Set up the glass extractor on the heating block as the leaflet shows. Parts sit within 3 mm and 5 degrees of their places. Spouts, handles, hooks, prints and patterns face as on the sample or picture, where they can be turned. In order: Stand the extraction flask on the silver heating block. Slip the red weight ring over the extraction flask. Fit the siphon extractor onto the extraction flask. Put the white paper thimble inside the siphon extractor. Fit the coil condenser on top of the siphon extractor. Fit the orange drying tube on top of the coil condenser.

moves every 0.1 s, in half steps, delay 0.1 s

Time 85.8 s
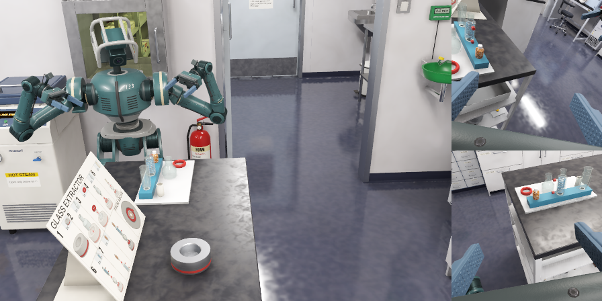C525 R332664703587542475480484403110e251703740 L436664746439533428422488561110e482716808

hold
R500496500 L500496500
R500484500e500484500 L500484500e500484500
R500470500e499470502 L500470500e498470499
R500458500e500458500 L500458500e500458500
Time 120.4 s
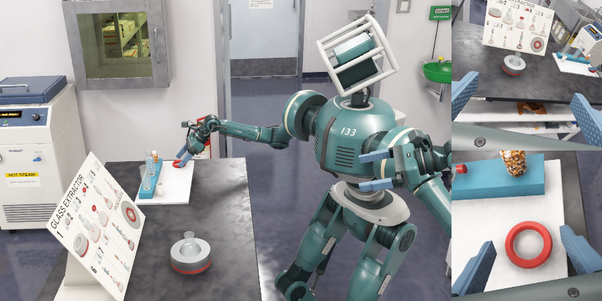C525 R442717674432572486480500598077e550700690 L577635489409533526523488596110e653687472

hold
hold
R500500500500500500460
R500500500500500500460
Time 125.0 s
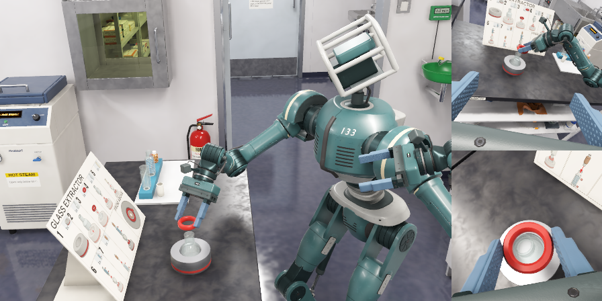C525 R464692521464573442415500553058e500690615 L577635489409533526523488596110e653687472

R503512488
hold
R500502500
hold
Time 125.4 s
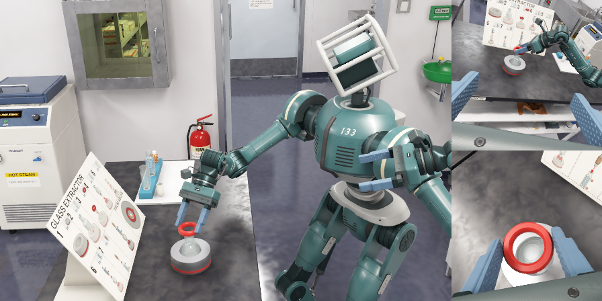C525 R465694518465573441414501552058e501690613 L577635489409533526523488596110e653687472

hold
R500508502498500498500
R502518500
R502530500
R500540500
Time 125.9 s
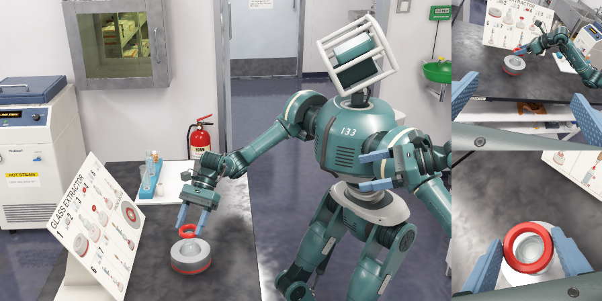C525 R465696518466572440414502552058e502691613 L577635489409533526523488596110e653687472

R500542502
R500536500
R500526500
R500518500
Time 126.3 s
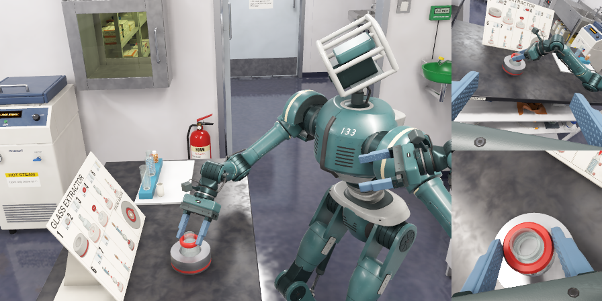C525 R465705518465573440414502552058e504695616 L577635489409533526523488596110e653687472

R500510500
hold
hold
R500502500500498500520
hold
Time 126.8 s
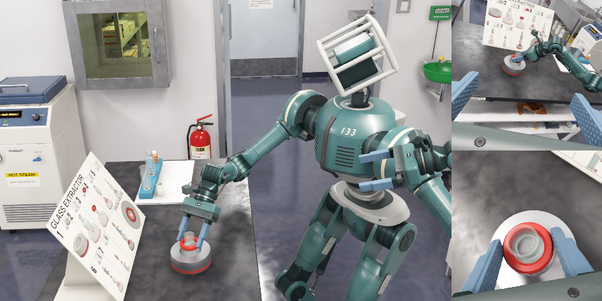C525 R465707518465572440414502552058e504696616 L577635489409533526523488596110e653687472

R500502500500500500500
hold
hold
hold
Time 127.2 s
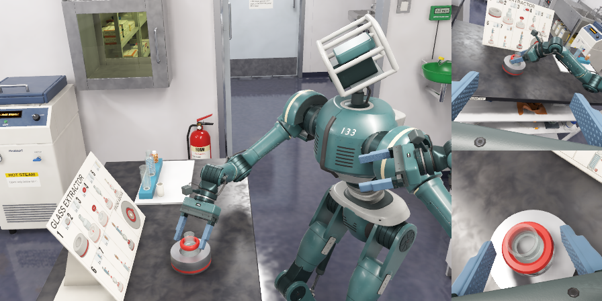C525 R465707518466572440414502551078e504696616 L577635489409533526523488596110e653687472

hold
hold
R505490508e502504502
R510478519
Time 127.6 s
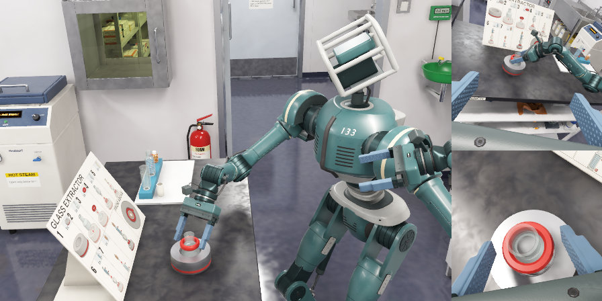C525 R465707518466572440414502551078e504696616 L577635489409533526523488596110e653687472

R515464533
R517454547500500500483
R507450570500502500500
R491452587500504500500
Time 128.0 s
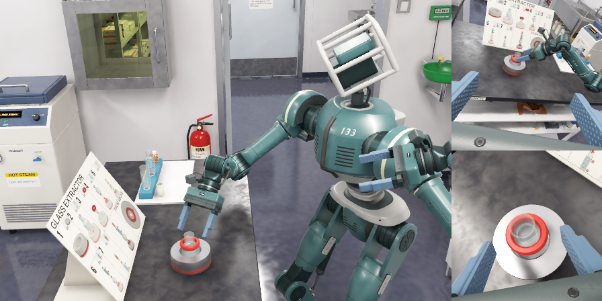C525 R468700524465572440414501551077e503696621 L577635489409533526524488596110e653687472

R473464595500506500500
R460476599500506500500
R452484597502506500500e499494572
R450488598502506500500
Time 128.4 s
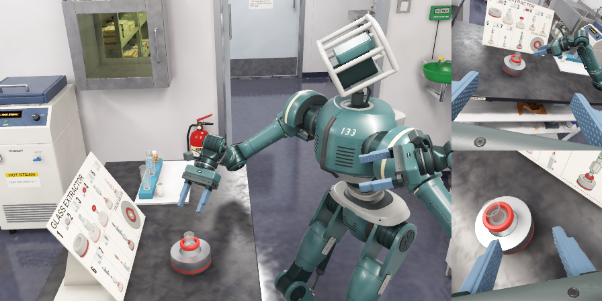C525 R463691545463572441416501554061e501694636 L577635489409533526524488596110e653687472

R449488596500506500500
R448488598500508500500
R448488598500508500500
R449488596500506500500
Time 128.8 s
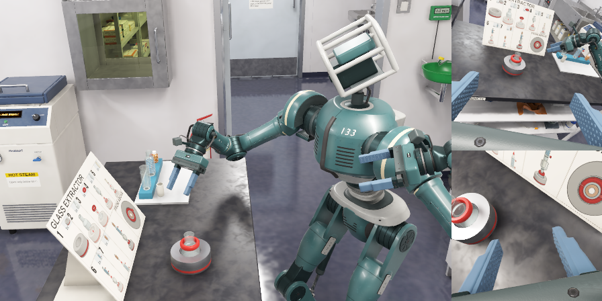C525 R452688566460572443419501558061e502691652 L577635489409533526524488596110e653687472

R449488596500506500500e516484557
R449488596500508502500e515484549
R449488596500508502500e515480549
R449488596500508500500e515478545
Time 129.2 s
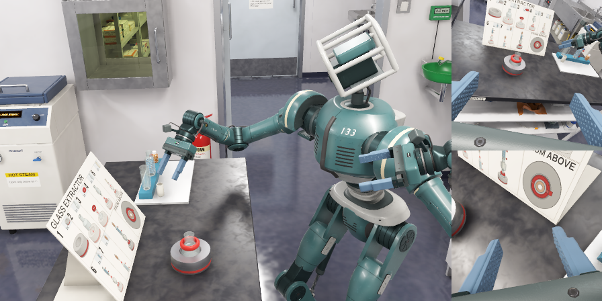C525 R441685587457571445422500562061e505687665 L577635489409533526524488596110e653687472

R449488594500506500500e512478537
R451492587500506500500e509480529
R454496577500506500500e506486519
R456502565
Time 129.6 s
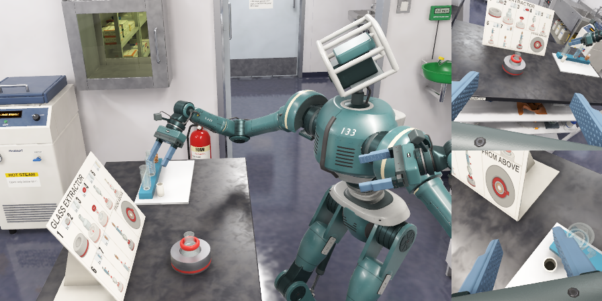C525 R430683608454571447425500566061e508683673 L577635489409533526524488596110e653687472

R460510546502504500500
R467516528500506502500
R477520510500504502500
R486516499
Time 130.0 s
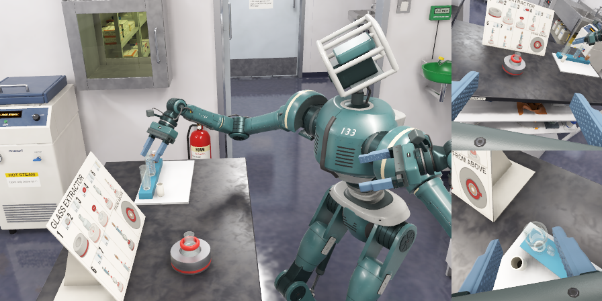C525 R422684618452571449427500568061e508681675 L577635489409533526523488596110e653687472

R493508495
hold
R500500500
hold
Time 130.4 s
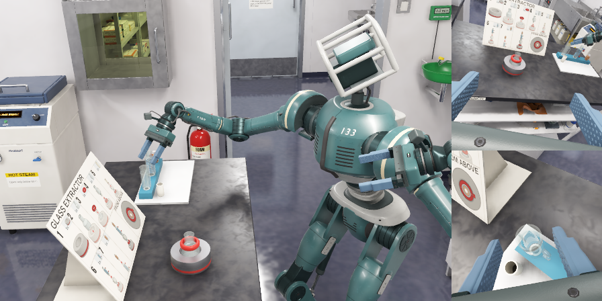C525 R420687618451571449428500569061e507682674 L577635489409533526523488596110e653687472

R498502500500500500490
R496510496
R493520493
R489532489
R487540487
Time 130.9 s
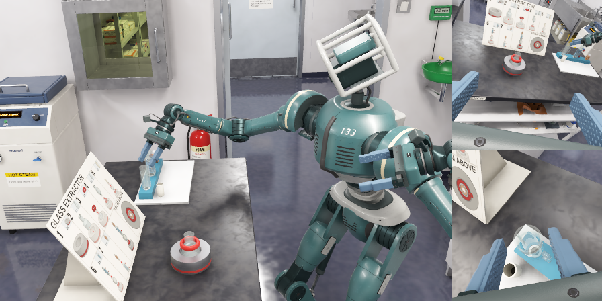C525 R419690617451571449427500569051e507682673 L577635489409533526523488596110e653687472

R489534489502500500500
R493524491
R496510496
hold
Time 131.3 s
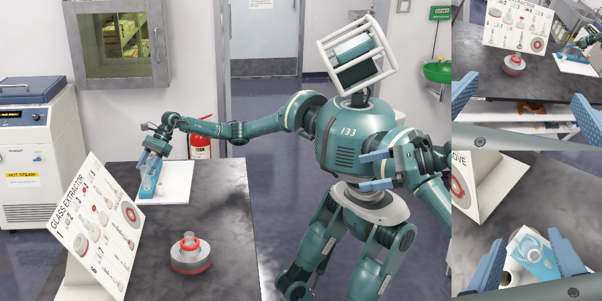C525 R417696615452572450427499569051e507685670 L577635489409533526523488596110e653687472

R500500500
R500500500500500500460
R500500500500500500460
R500500500500500500460
R500500500500500500462
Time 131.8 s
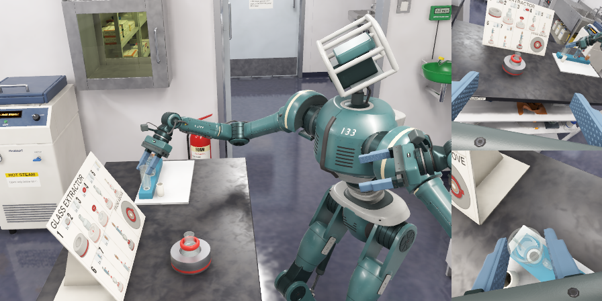C525 R416696615451572450427499569038e507685670 L577635489409533526523488596110e653687472

hold
hold
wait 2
R500488500
R500474500
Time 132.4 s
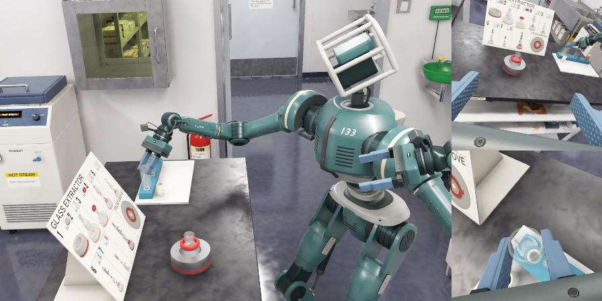C525 R416696615452572450427499569034e507685670 L577635489409533526523488596110e653687472

R500456500
R504444496
R512436479
R522434458e479486476
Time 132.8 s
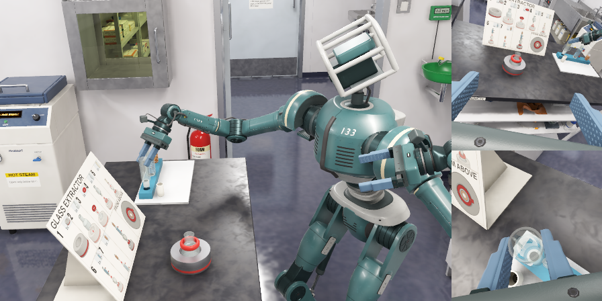C525 R417686614452572450428499569034e505681670 L577635489409533526523488596110e653687472

R530438437
R536444424
R542452417
R543460413
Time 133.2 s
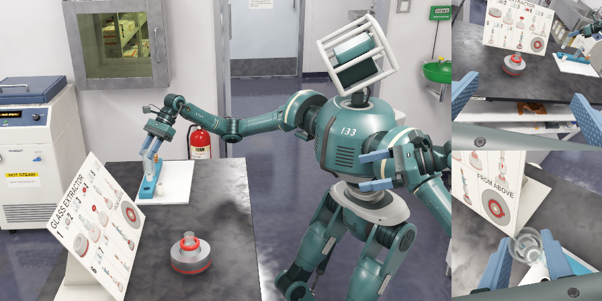C525 R424673600451572450428499569034e500679664 L577635489409533526523488596110e653687472

R545470409
R547476407
R549482407e482502438
R549488405e485506433
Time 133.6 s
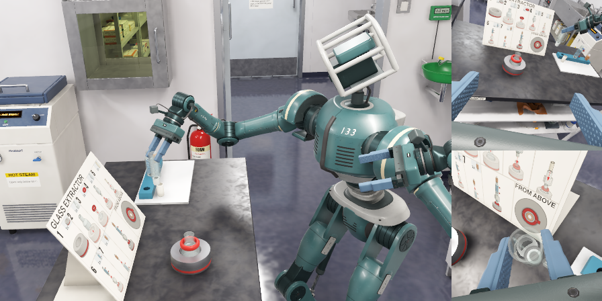C525 R434667580452572450428500569034e495677653 L577635489409533526523488596110e653687472

R547492405e487500433
R547494407e491500433
R547498407
R547500405
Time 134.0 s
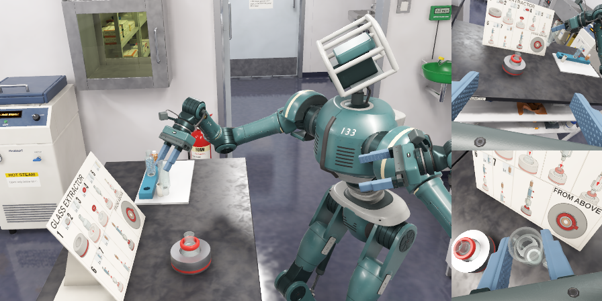C525 R444666559452572450428500569034e492678638 L577635489409533526523488596110e653687472

R549502405498498500500
R549502407
R545502411
R543502413
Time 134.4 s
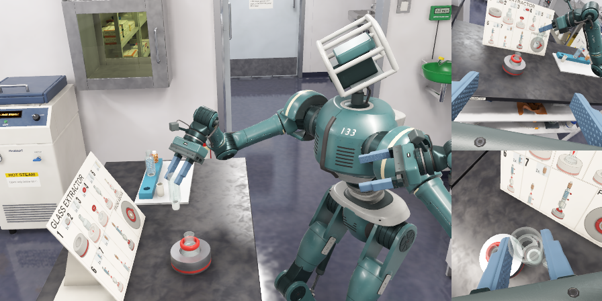C525 R454666538452571449427500568034e492677623 L577635489409533526523488596110e653687472

R538506424
R532510436e506484459
R525512449e503486474
R520514462
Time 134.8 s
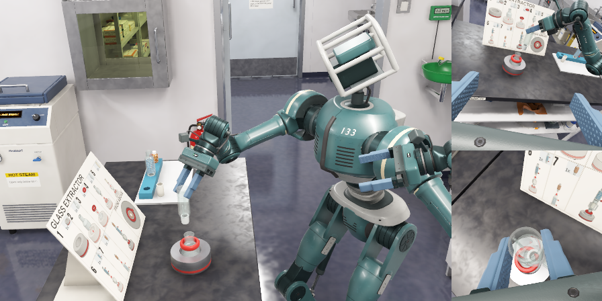C525 R462668522452571449427500568034e494674611 L577635489409533526523488596110e653687472

R514518476
R505516489
R502510498
hold
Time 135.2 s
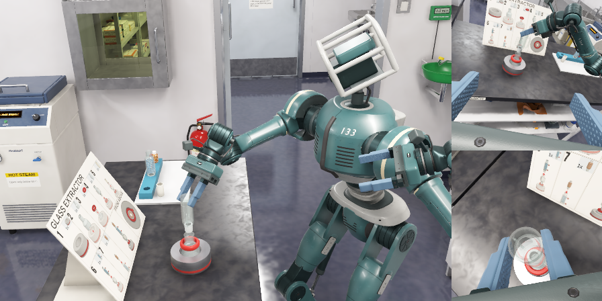C525 R464672518452571449427501568034e495674607 L577635489409533526523488596110e653687472

hold
R500500500
R500502500502500500500
R500504500
R500506500502500502500
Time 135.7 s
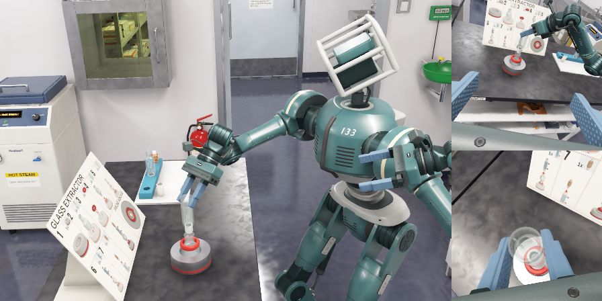C525 R464672518453572449427500568034e495674607 L577635489409533526523488596110e653687472

R500508500
R500508500
R500508500
R500510500
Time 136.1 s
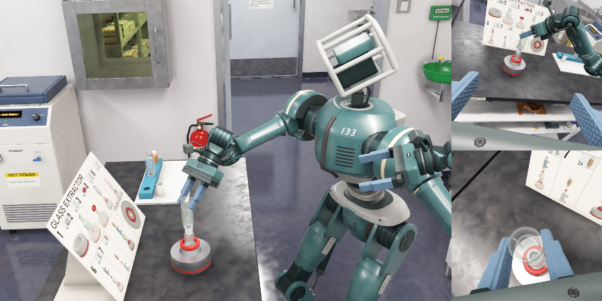C525 R464674518452572450427499568034e495675608 L577635489409533526523488596110e653687472

R500512500
R500512500
R500516500
R500518500
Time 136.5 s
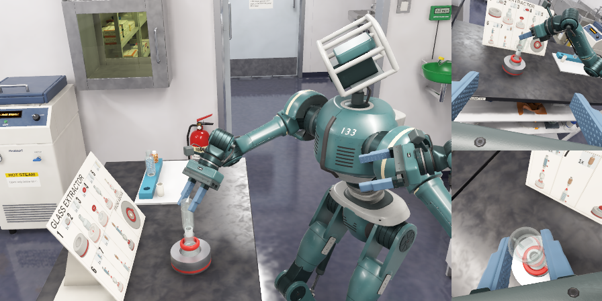C525 R464676518452571449427499568034e496676608 L577635489409533526523488596110e653687472

R500518500
R500518500
R498518500
R498518500
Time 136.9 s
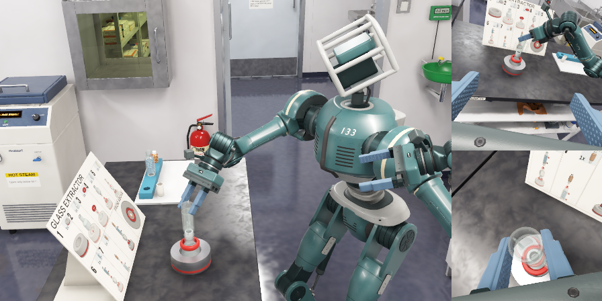C525 R465678518452571449427499568034e496678609 L577635489409533526524488596110e653687472

R500516500
R500516500
R500518500
R500518500
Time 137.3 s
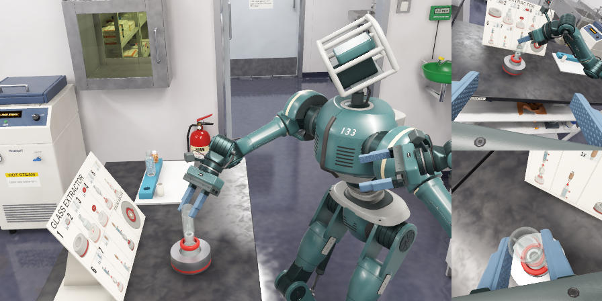C525 R465681518452571449427499568034e496679609 L577635489409533526524488596110e653687472

R498520500
R498500500500500500500
R498500500502500498500
hold
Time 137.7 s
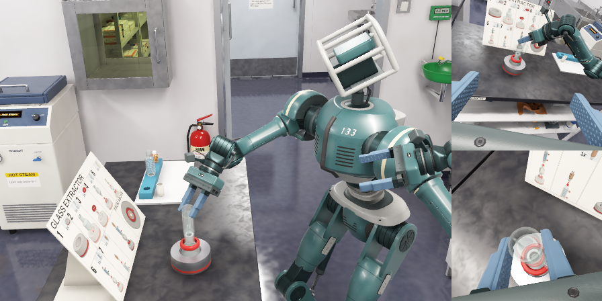C525 R465681518452571449427499568034e496679610 L577635489409533526523488596110e653687472

hold
hold
R500500500
R500502500500500500521
hold
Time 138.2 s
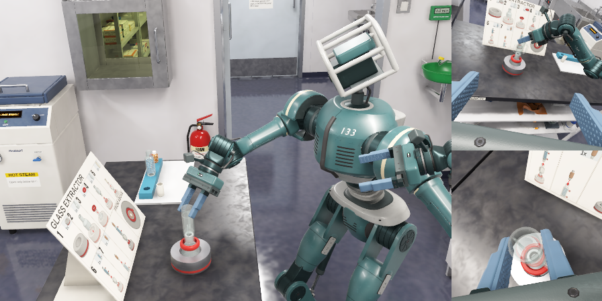C525 R464681518452572449427499568036e496679609 L577635489409533526523488596110e653687472

hold
hold
hold
hold
R507490507
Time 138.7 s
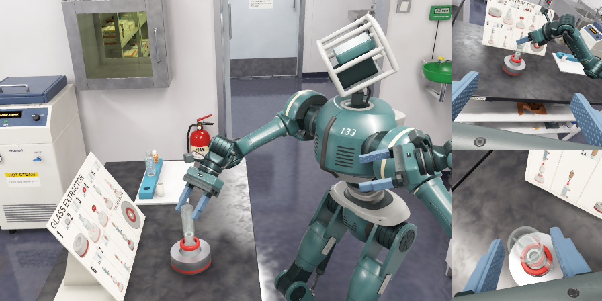C525 R464681518452572449427499568055e496679610 L577635489409533526523488596110e653687472

R514480515
R523466526
R528458539500500500496
R520462558500502500500e480476544
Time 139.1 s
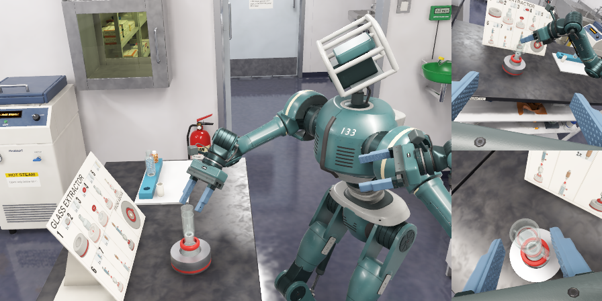C525 R468675522452571449427499568055e495678611 L577635489409533526524488596110e653687472

R506474578500504500500e478480565
R489496592500506498500
R474516597502506498500
R466526598502506498500
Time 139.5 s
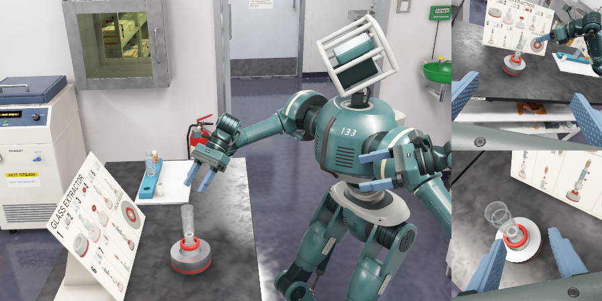C525 R468672539450571451429500571051e492676624 L577635489409533526524488596110e653687472

R462530598500508500500
R460532599500508500500
R462532596500508500500
R462530596500508500500
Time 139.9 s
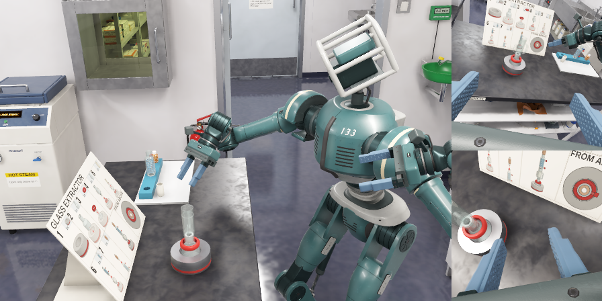C525 R460678561448571454433499574051e494679646 L577635489409533526524488596110e653687472

R462530596500508498500
R462530596500508498500
R462532596500508500500
R460532597502506500500e548484582
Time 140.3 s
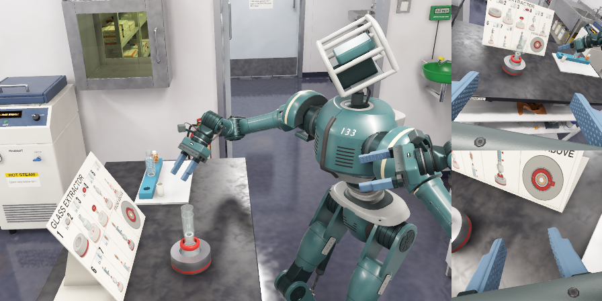C525 R452684582445572457438500578051e502678667 L577635489409533526524488596110e653687472

R462530596502506500500e548476574
R461532592500508500500
R463532586500506500500
R463532574500506500500
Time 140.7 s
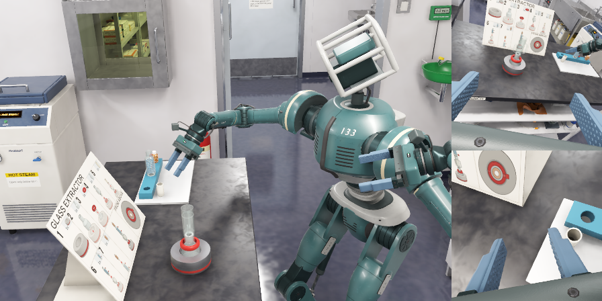C525 R444691603443572460441499581051e512672685 L577635489409533526524488596110e653687472

R464534560500506500500
R468534541500504500500
R474532525500504500500
R481526510
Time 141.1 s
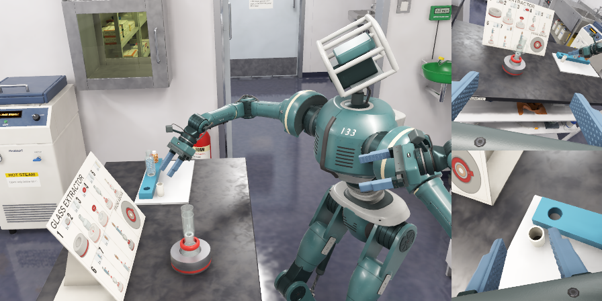C525 R436698614442572461444500583051e517664692 L577635489409533526524488596110e653687472

R486518499
R492508497
hold
hold
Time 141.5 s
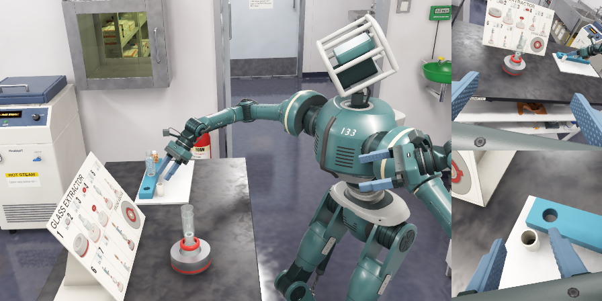C525 R434701615442572462445500583051e517668690 L577635489409533526523488596110e653687472

R498508498500500500490
R493518495
R487526489
R485530489
R487528491
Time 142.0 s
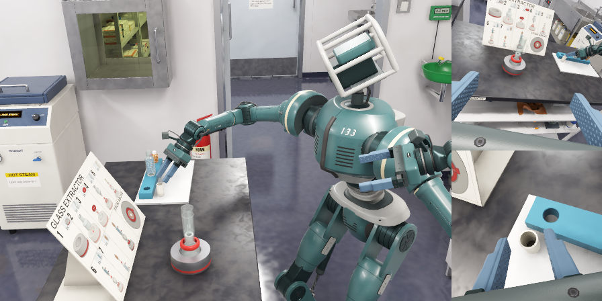C525 R432705614442572462445500583041e516671688 L577635489409533526523488596110e653687472

R491518493
R496508496
hold
R500500500
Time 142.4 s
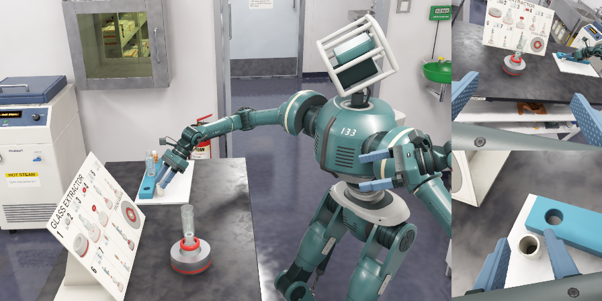C525 R430709612442572462445500583041e515675686 L577635489409533526523488596110e653687472

R500500500502500500482
hold
R500500500500500500500
hold
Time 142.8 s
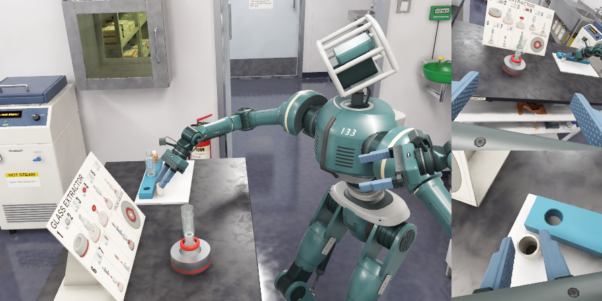C525 R430709612442572462445499583026e515676686 L577635489409533526523488596110e653687472

hold
hold
R500488500
R502474498
R505454487500496500500
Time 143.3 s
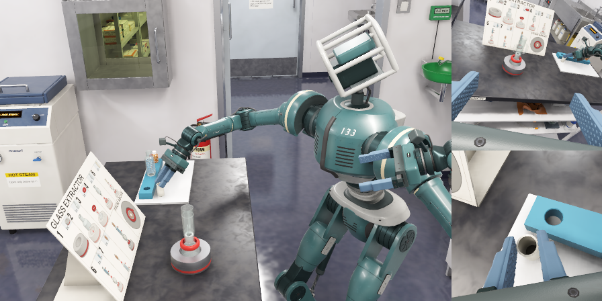C525 R430708612442572462445499583025e515675686 L577635489409533526523488596110e653687472

R509440471500492500500
R517430450500488500500
R524426435500486500500
R529428427500484500500
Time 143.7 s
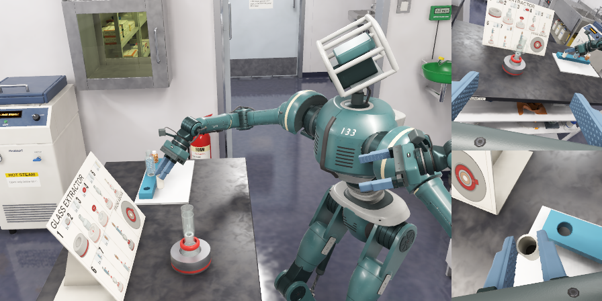C525 R432696606444572459440499580025e511674683 L577635489409533526523488596110e653687472

R530432421500482500500
R532438416500480500500
R533446412500480500500
R533452408500480500500
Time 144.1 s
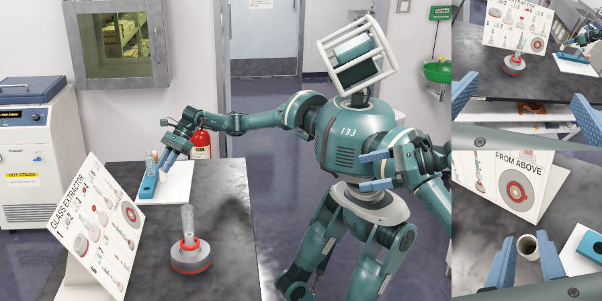C525 R439681589450572452430499572025e503676671 L577635489409533526523488596110e653687472

R535456406500482500500
R535460406500484500500
R537464406498484500500
R537466406498484500500
